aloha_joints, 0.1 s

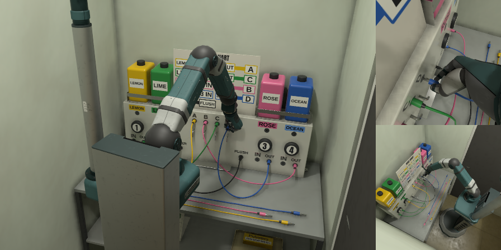R joints 2 48 90 20 96, 708 9 251, 38 59 -72, 13 -80 -59, 2, tips 16 35 124, 16 60 126, 7 45 63. Torso joints 820. Base. Camera -816 -519 1072, 80 39 -45, 45 -89 1
[0.035, 0.843, 1.569, 0.342, 1.667, 0.02, 0.016, 0.035, 0.124, 0.016, 0.060, 0.126, 0.007, 0.045, 0.063, 0.820, 0.000, 0.000, 0.000]

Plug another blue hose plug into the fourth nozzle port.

[0.033, 0.852, 1.549, 0.354, 1.669, 0.00, 0.018, 0.051, 0.119, 0.019, 0.044, 0.121, 0.007, 0.045, 0.063, 0.820, 0.000, 0.000, 0.000]
